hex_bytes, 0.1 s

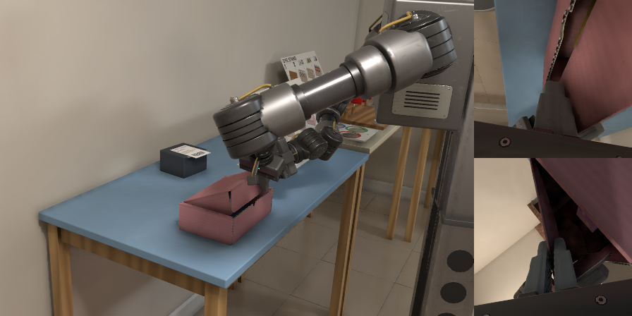R 72 506 1361, -82 26 -51, 41 89 -19, 5. L 101 529 1313, 14 84 52, -88 -13 46, 0. Base. Camera 629, 2 33 95, 100 -5 0

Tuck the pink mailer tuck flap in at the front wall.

8038328038377FB7ABFFF8067E4800800800800FFF800800800
